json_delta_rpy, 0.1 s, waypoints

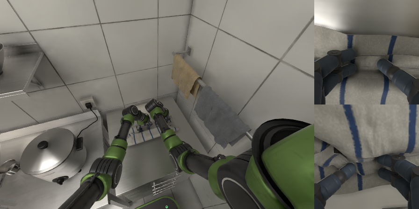R 607 -250 292, 0 0 -100, 1 100 0, 29, tips 0 -23 145, 12 22 146, -12 23 147. L 607 -110 291, 0 0 -100, 0 -100 0, 29, tips 0 24 145, 12 -23 147, -12 -22 146. Base. Head -20 48. Camera 109 -28 1115, 63 -23 -75, -34 -94 0

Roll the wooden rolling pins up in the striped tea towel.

{"right": {"position": {"x": -12.6, "y": 0.2, "z": -1.9}, "rotation": {"roll": 0.2, "pitch": 0.9, "yaw": 0.0}, "grip": 0.24, "thumb": {"thumb_x": 0.0, "thumb_y": -0.7, "thumb_z": 0.2}, "index": {"index_x": 0.0, "index_y": 1.7, "index_z": 0.3}, "middle": {"middle_x": 0.0, "middle_y": 0.0, "middle_z": 0.1}}, "left": {"position": {"x": -11.5, "y": -0.3, "z": -0.9}, "rotation": {"roll": 0.3, "pitch": 0.8, "yaw": 0.0}, "grip": 0.24, "thumb": {"thumb_x": 0.0, "thumb_y": 0.3, "thumb_z": 0.1}, "index": {"index_x": 0.0, "index_y": 0.1, "index_z": 0.1}, "middle": {"middle_x": 0.0, "middle_y": -1.2, "middle_z": 0.9}}, "base": {"forward": -0.1, "left": 0.0, "turn_left": 0.0}, "head": {"pan": -0.2, "tilt": -0.1}}
